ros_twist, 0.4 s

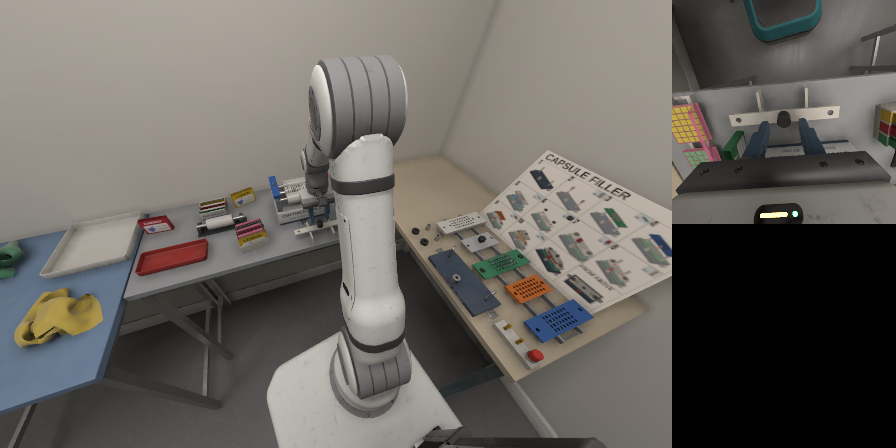R 511 -101 83, 1 0 -100, 16 99 0, 42. Camera -5 112 634, 61 -33 -72, -47 -88 0

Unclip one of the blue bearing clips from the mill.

twist: {linear: {x: 0.094, y: -0.037, z: 0.183}, angular: {x: 0.00, y: 0.00, z: 0.00}}
gripper: {position: 0.042}
